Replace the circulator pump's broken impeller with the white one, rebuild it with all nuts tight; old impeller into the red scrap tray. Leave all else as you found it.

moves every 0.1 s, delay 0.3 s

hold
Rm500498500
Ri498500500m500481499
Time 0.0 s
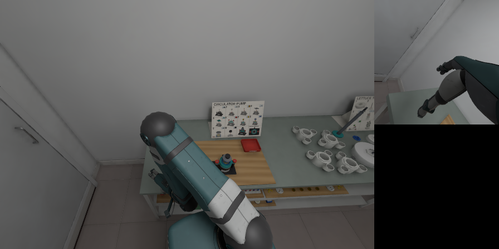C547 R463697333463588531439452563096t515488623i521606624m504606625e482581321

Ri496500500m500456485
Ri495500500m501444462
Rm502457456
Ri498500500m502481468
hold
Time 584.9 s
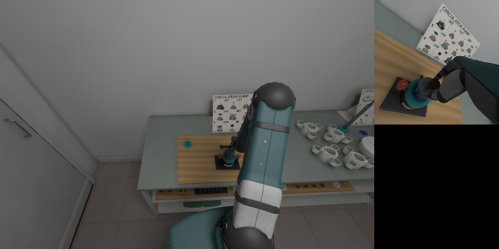C547 R569702388500600501529499596017t516526624i515570625m506545570e557565333

Rt482508500i517492500
Rt489510500i510491499
Rt500511500i501490499
Rt508512499i494489498
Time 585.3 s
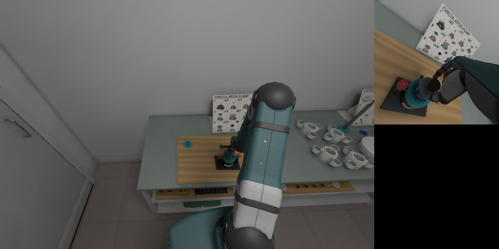C547 R569702388500600501529500596019t507524624i523571625m506545570e557565333

Rt510512498i493489497
Rt510507500i494493498
Rt511506499
Rt512506499i494494497
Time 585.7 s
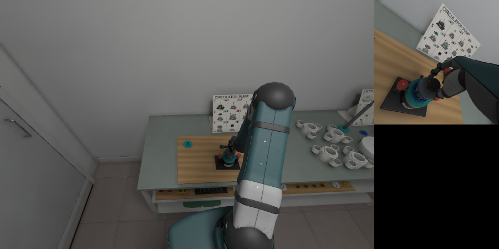C547 R569702388500600501529500596004t498534624i532561624m506545570e557565333

Rt513507498i493494497
Rt513508497i492494496
Rt513509497i491493497
Rt513511497i493491497
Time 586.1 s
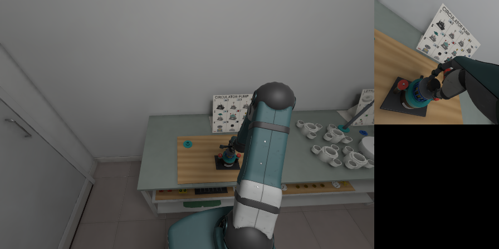C547 R569702388500600501529500596007t502531624i529562625m506545570e557565333

Rt511512496i494490497
Rt509512496
Rt504498499i497502500
Rt502495500i499505500
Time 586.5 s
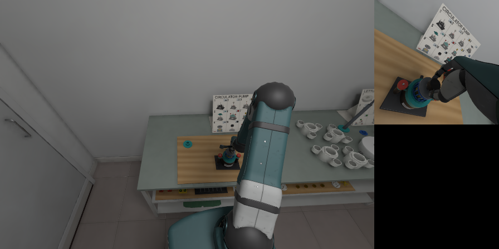C547 R569702388500600501529500596014t511527624i519567625m506545570e557566333

Rt499496500i500505500
Rt493498500i507503500
Rt485502500i514498500
Rt482507500i518493500
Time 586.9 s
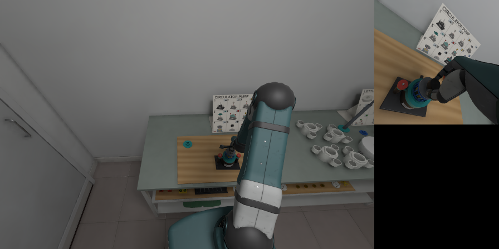C547 R569702388500600501529499596017t517525624i514570625m506545570e557566333

Rt486509500i513491500
Rt495510500i504490500
Rt504512499i496489498
Rt510512499i493488497
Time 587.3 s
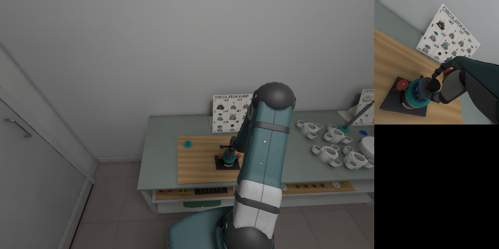C547 R569702388500600501529500596018t504525624i528570625m506545570e557565333

Rt511508500i495492498
Ri495493498
Rt511506499i493493497
R500500500t512507498i493494497
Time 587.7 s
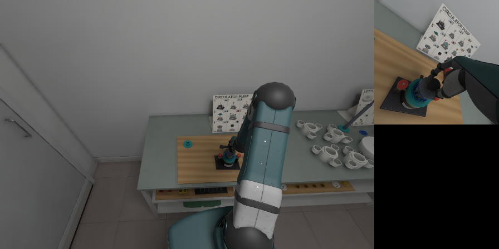C547 R569702388500600501529500596004t499534624i531561624m506545570e557565333

Rt513507497i492494496
Rt513508497i492493497
Rt513510497i492492497
Rt512511496i493490497
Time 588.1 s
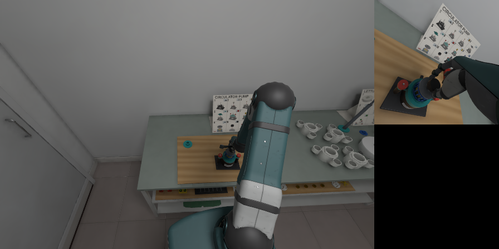C547 R569702388500600501529500596008t503531624i528563625m506545570e557565333

hold
Rt505499500i497501500
Rt502496500i498504500
Rt501495500i499505500
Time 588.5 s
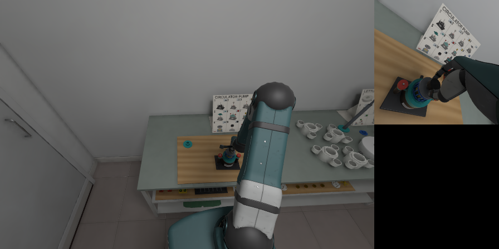C547 R569702388500600501529500596014t513527624i518568625m506545570e557565333

Rt496497500i504503500
Rt488500500i511500500
Rt482506500i517494500
Rt483509500i516491500
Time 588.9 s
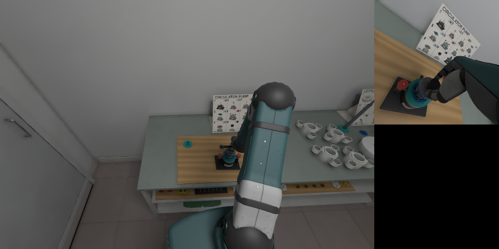C547 R569702388500600501529499596019t517524624i514571625m506545570e557565333

Rt491510499i508491499
Rt502511499i499490498
Rt509512499i494488498
Rt511508500i493491498
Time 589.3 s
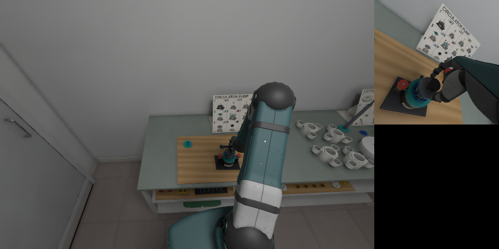C547 R569702388500600501529500596014t500527624i531568625m506545570e557565333

hold
Rt511506499i494493497
Rt511507498i493493497
Rt513507498i493494497
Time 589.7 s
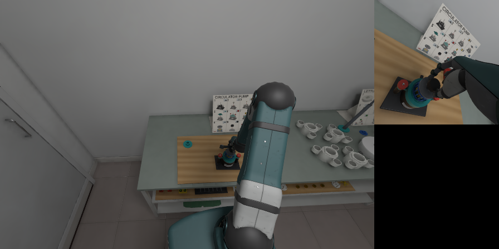C547 R569702388500600501529500596004t499534624i531560625m506545570e557565333

Rt513508497i492493497
Rt513509497i492492497
Rt512510497i493491497
Rt511512497i495490497
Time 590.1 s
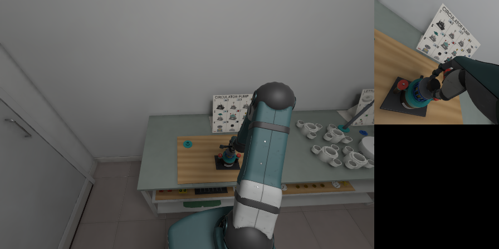C547 R569702388500600501529500596009t504530624i526564625m506545570e557565333

Rt505500500i496501500
Rt503497500i497503500
Rt502495500i498505500
Rt499496499i501503499
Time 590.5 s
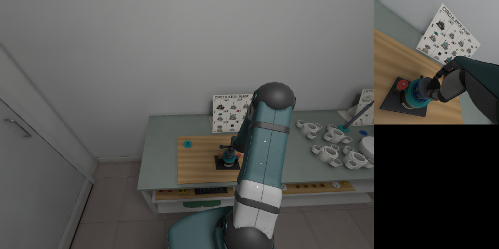C547 R569702388500600501529499596014t514527624i517568625m506545570e557565333

Rt491499499i508501499
Rt484504500i515496500
Rt482508500i518492500
Rt488509500i512491500
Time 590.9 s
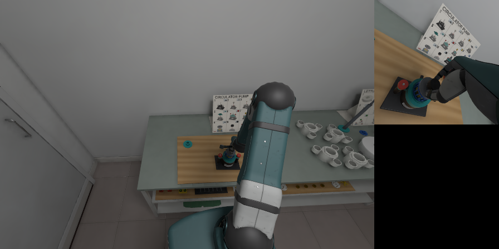C547 R569702388500600501529500596020t517523624i514572625m506545570e557565333

Rt498510499i503491499
Rt506512499i495489498
Rt509512499i492488497
Rt510507500i494492498
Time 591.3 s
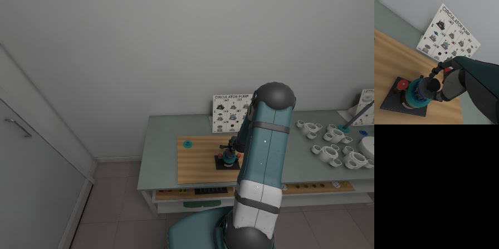C547 R569702388500600501529500596012t498529624i533566625m506545570e557565333

Ri494493498
Rt511507499i494494498
Rt512507498i493494497
Rt513508497i492493497
